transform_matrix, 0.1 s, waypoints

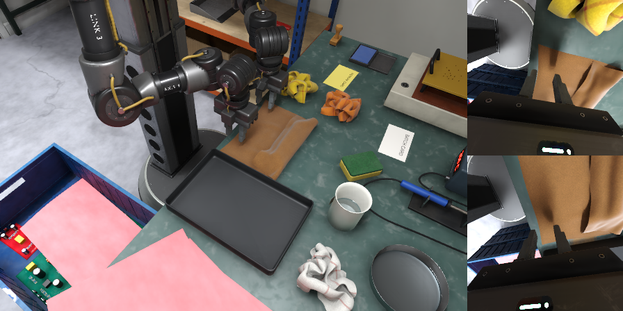R 292 -120 42, 0 0 -100, 100 -1 0, 34. L 294 39 43, 0 0 -100, 100 -1 0, 33. Base. Camera 637 -634 741, -35 51 -79, 83 56 0
right matrix: 0.006 1.000 -0.001 0.292 1.000 -0.006 -0.004 -0.120 -0.004 -0.001 -1.000 0.042; gripper: 0.034
left matrix: 0.008 1.000 -0.002 0.294 1.000 -0.008 -0.001 0.039 -0.001 -0.002 -1.000 0.043; gripper: 0.033
base: 0.000 0.000 0.000

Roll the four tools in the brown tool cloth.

right matrix: 0.006 1.000 0.002 0.292 1.000 -0.006 0.000 -0.120 0.000 0.002 -1.000 0.037
left matrix: 0.009 1.000 0.004 0.294 1.000 -0.009 0.000 0.039 0.000 0.004 -1.000 0.038
